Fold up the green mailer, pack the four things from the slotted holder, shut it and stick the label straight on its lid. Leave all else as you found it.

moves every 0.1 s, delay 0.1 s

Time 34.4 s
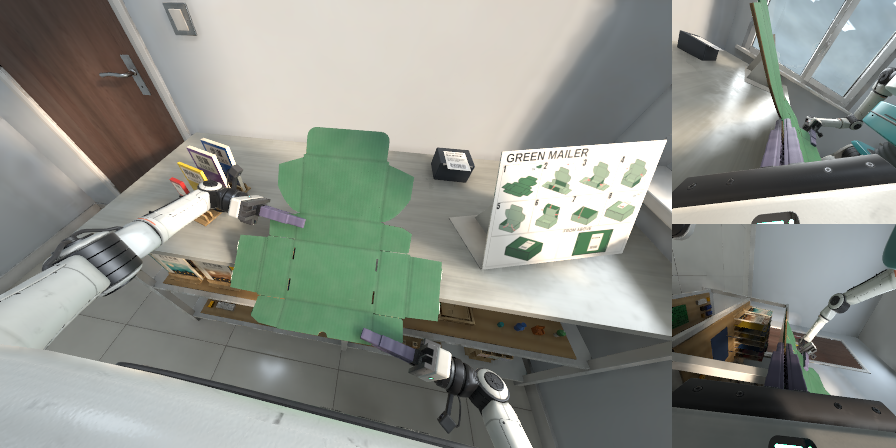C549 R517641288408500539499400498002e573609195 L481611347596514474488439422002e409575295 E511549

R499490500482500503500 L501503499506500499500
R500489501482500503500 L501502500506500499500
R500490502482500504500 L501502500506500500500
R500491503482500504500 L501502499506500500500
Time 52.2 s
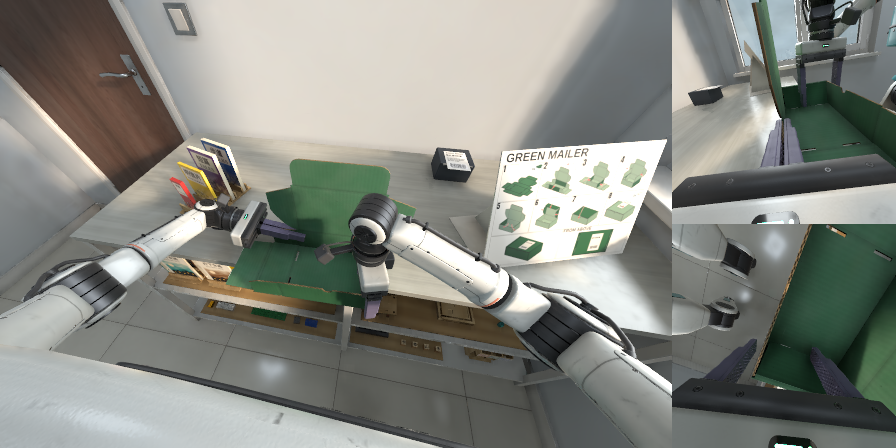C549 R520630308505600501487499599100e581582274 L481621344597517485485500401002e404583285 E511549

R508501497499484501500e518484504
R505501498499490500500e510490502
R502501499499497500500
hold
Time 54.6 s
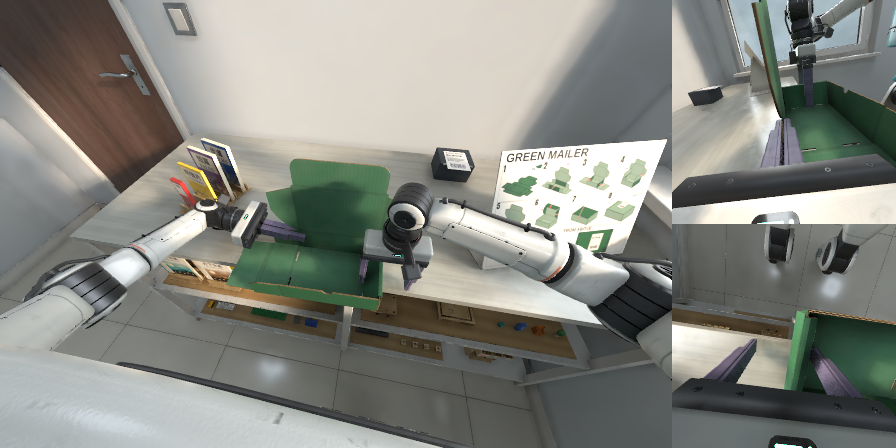C549 R532631316500600500401500515100e596566277 L481621344597517485485500401002e404583285 E511549

R491496502500500500460
R484493503500500500460
R488495502500500499460
hold
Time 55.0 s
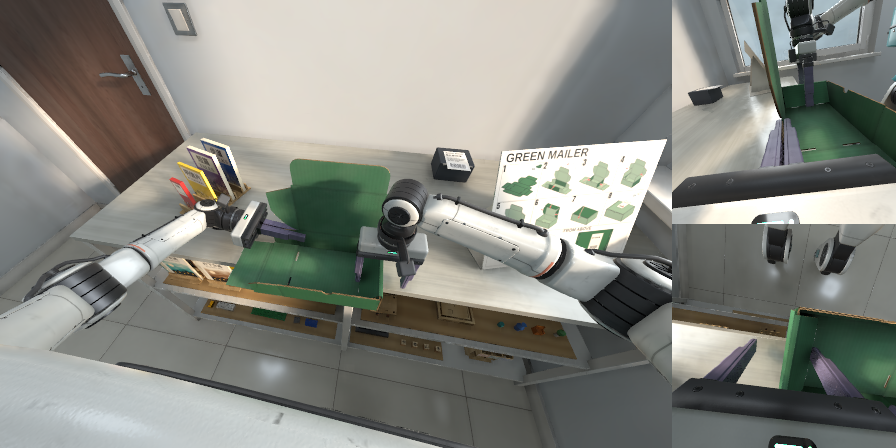C549 R528629317500600500401500515100e593566279 L481621344597517485485500401002e404583285 E511549

R500501500500500500460
R501500500500501500460
R501502500500501500460
R501504500500500500462
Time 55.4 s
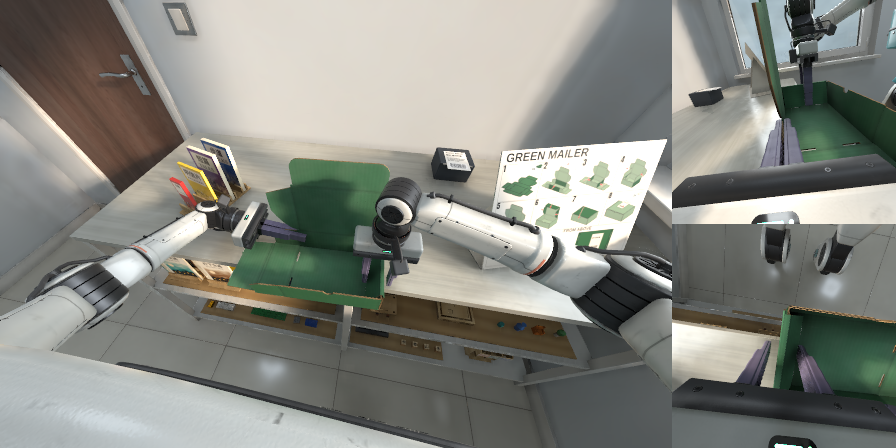C549 R527629317500600500401500515038e592566279 L481621344598516485485499401002e404583285 E511549

R503505500
hold
hold
hold
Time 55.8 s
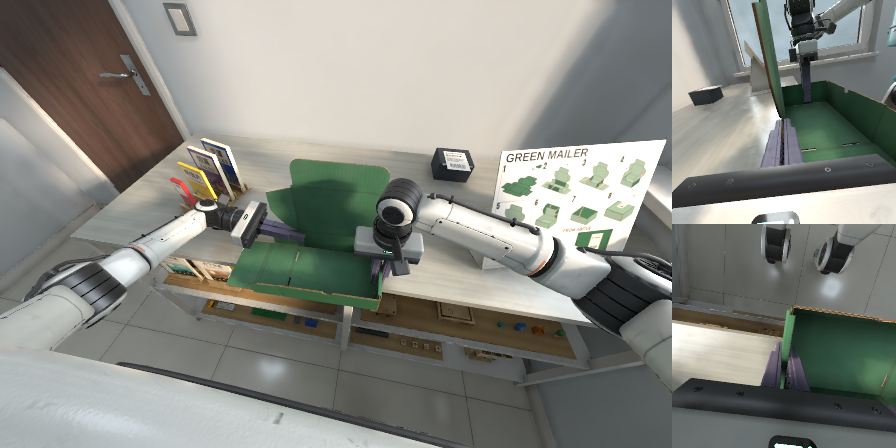C549 R527630317500600500401500515008e592566279 L481621345597517485485500401002e404583285 E511549

L500502500500501500520
hold
hold
hold
hold
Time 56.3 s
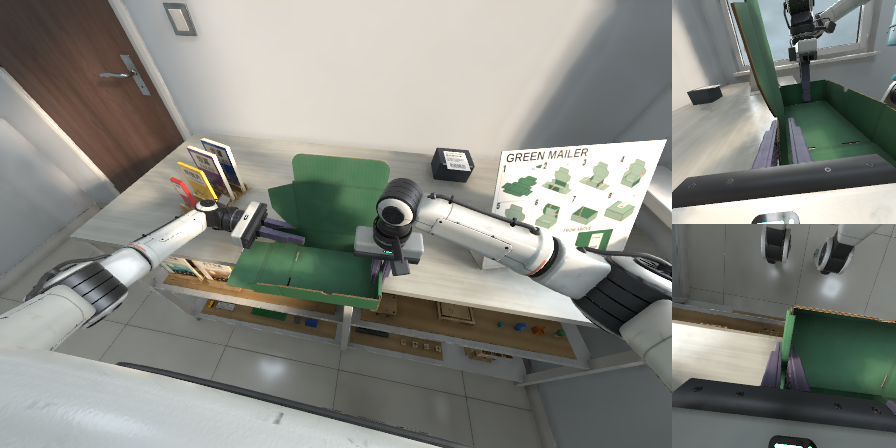C549 R527630317500600500401500515008e592566279 L481621344597518484484499401023e404583286 E511549

hold
L494499501501500504500
L482498503502499512500e476483497
L473496504503499517500
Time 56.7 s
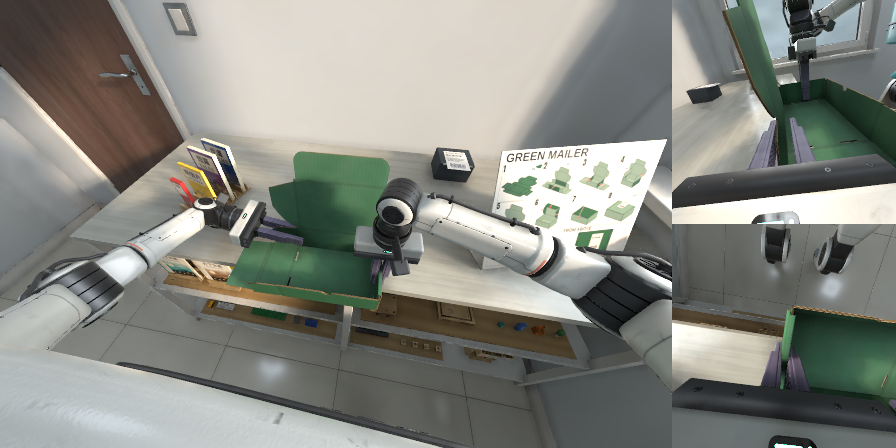C549 R527630317500600500401500515008e592566279 L479621344596522485484500401022e403582285 E511549

L471496504503499518500
L472496504502499517500
L471497504502499517500
L472497504503500518500
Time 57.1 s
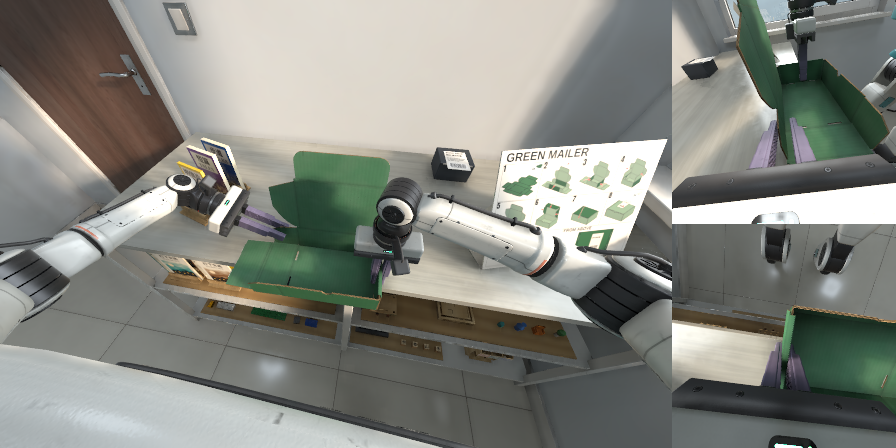C549 R527629317500600500401500515008e592566279 L466619346587548488486500401022e391571283 E511549

L472497504503500518500
L476498504502500515500
L483498503501500511500
L490499502501500506500
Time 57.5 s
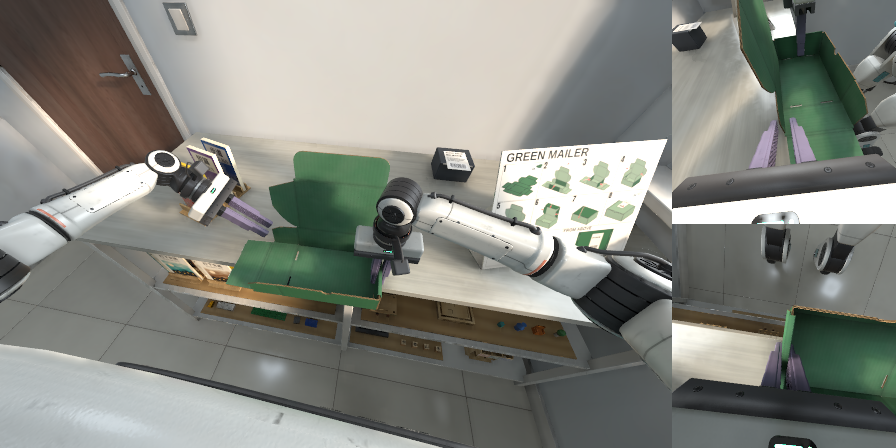C549 R527629317500600500401500515008e592566279 L455618348573568490487500401022e385563283 E511549

hold
hold
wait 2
L495510512499500500478
L495519521
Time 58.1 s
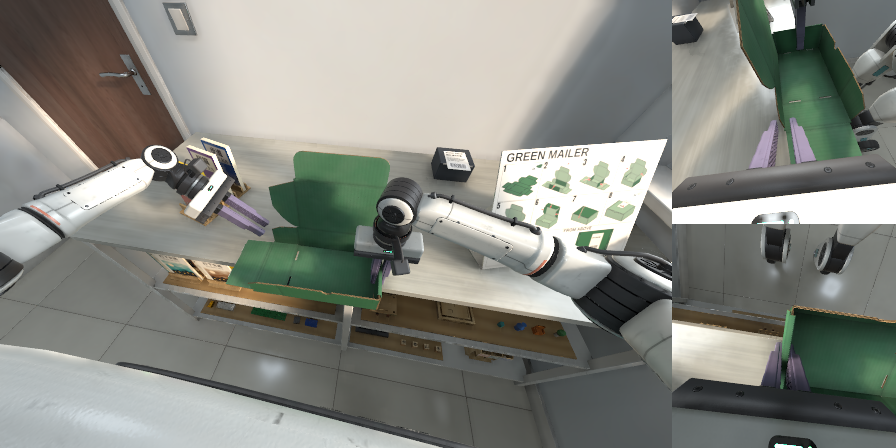C549 R527629317500600500401500515008e592566279 L453617348570571491487501401022e384561283 E511549

L516517512
L537509499
L532505495e504502503
L514502495
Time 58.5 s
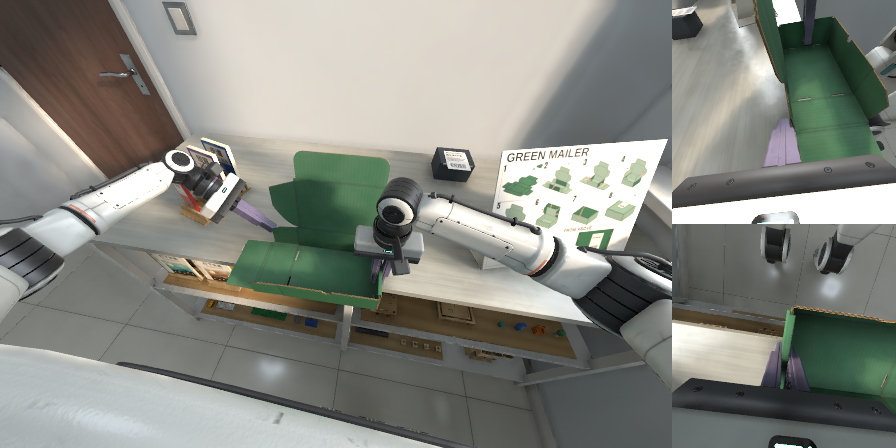C549 R527629317500600500401500515008e592566279 L459624352570570490486499401000e391565288 E511549

L501500481502500500500
L497501464503500500500
L503501461508500500500
L513501467514500500500
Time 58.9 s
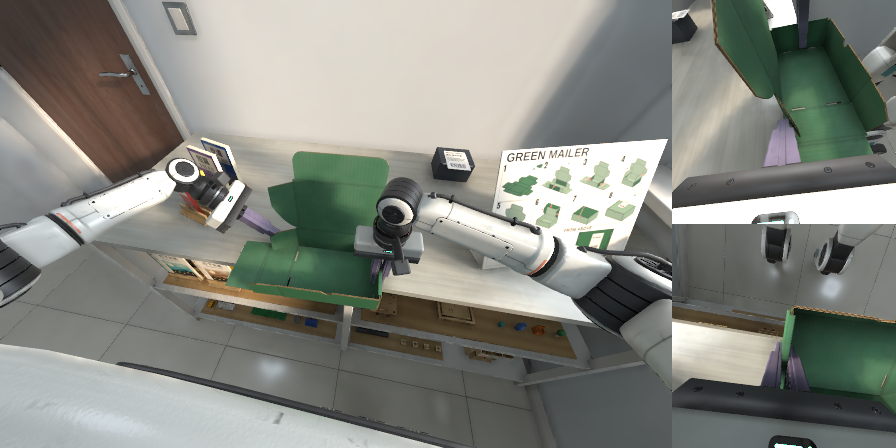C549 R527629317500600500401500514008e592566279 L463624344570571492487502401000e385563282 E511549

L518501476516500500500
L518500485516500501500
L518500492517499502500
L518500496517499502500
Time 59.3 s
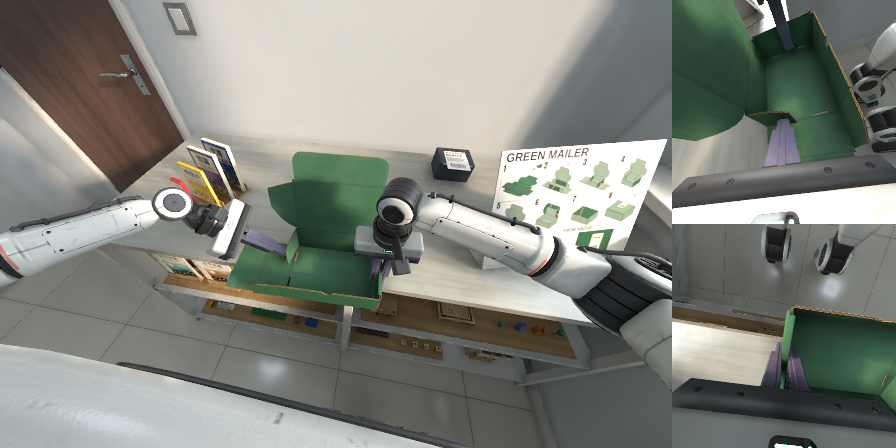C549 R527629317500600500401500514008e592566279 L469624333569572510487526404000e376558271 E511549

L521500500516498503500
L524500503515498503500
L526499510513498503500
L524500516510497503500
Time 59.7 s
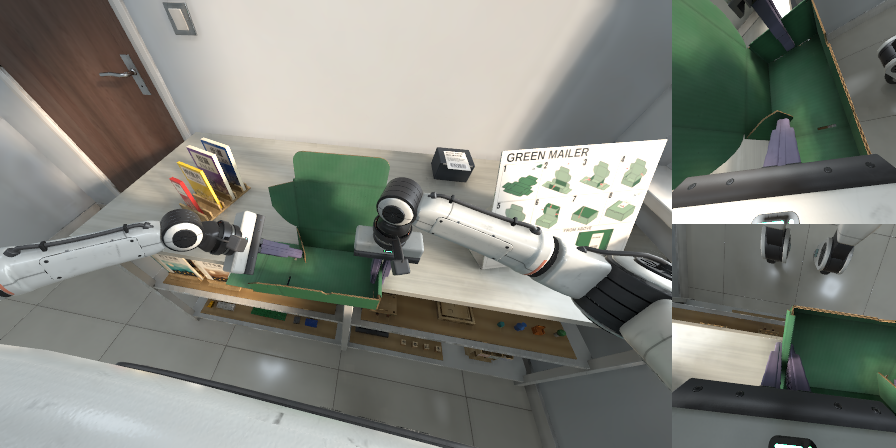C549 R527629317500600500401500515008e592566279 L479624333565570530488548413000e376560270 E511549

L517500516506498502500
L508497510503499501500
L496483501
L486470493498501499500
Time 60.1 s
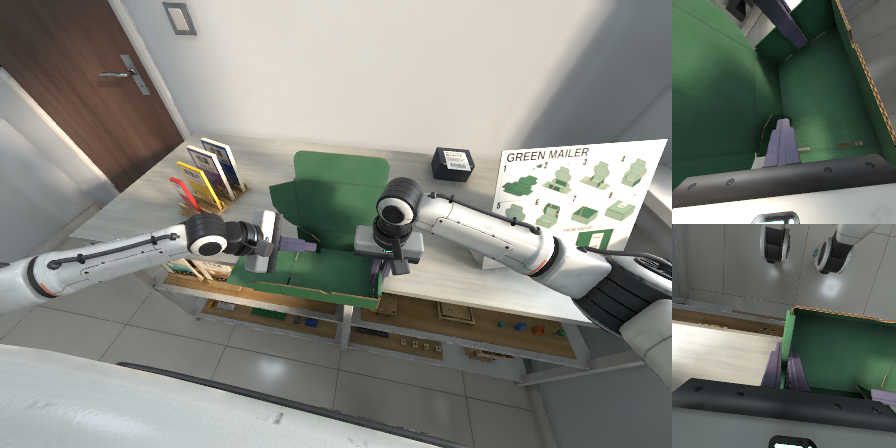C549 R527629317500600500401500516008e592566279 L486624338561569539489557418000e381567273 E511549

L480471491493503496500
L478477492489505493500
L481483494489505493500
L483490494491503495500
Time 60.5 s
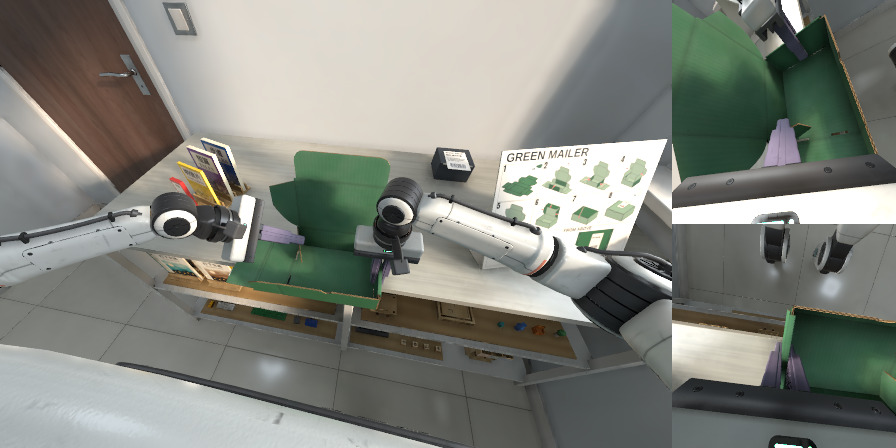C549 R527629317500600500401500516008e592566279 L478612335567568530488550414000e374555269 E511549

L475499487490502498500
L462506478487501500500
L456510473486501501500
L456511472486501501500
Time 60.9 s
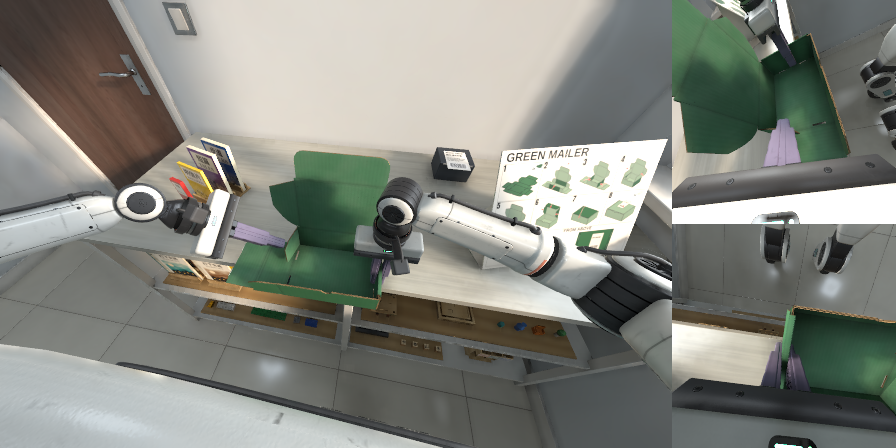C549 R527629317500600500401500516008e592566279 L466610328570569517488535407000e370547263 E511549

L459511473486500501500
L463512472486500501500
L473516465485501500500
L485521459485501499500
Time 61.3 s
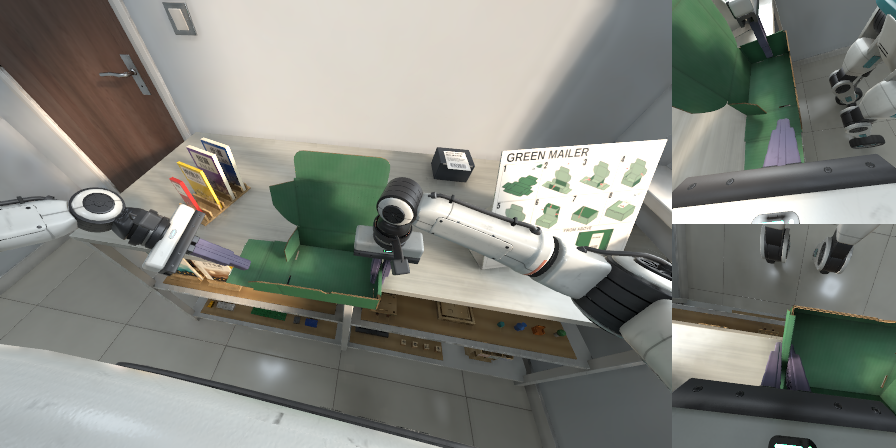C549 R527629317500600500401500516008e592566279 L448615316569572502487515402000e366536255 E511549

L510520470489501500500
L534515488
L534509499499500500500
L518504505
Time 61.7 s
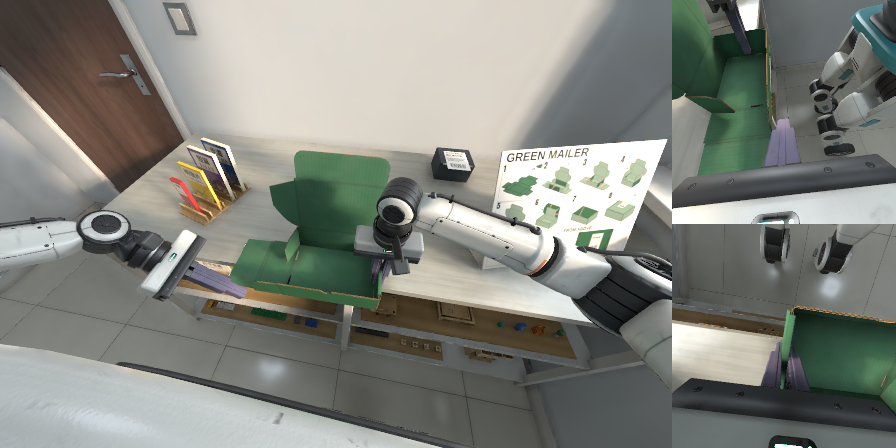C549 R527629317500600500401500516008e592566279 L452623303570571490486500401000e367539256 E511549

L508501519501500500500
L507500532
L512500533503500500500
L518500527506499501500
